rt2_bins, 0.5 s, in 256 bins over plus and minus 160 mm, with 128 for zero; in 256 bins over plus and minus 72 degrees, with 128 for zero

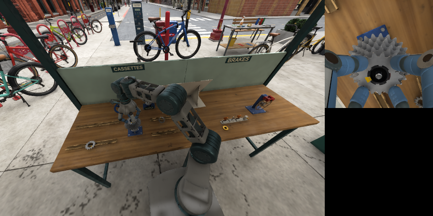R 517 253 149, 0 0 -100, 34 -94 0, 49, tips 0 -34 158, 35 0 157, 0 34 158, -35 0 158. Base. Head -12 45. Camera 19 146 719, 69 -15 -71, -21 -98 0

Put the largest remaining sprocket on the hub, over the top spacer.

0 128 128 125 128 128 128 202 128 128 128 128 128 128 128 128 128 128 128 128 128 128 128 128 128
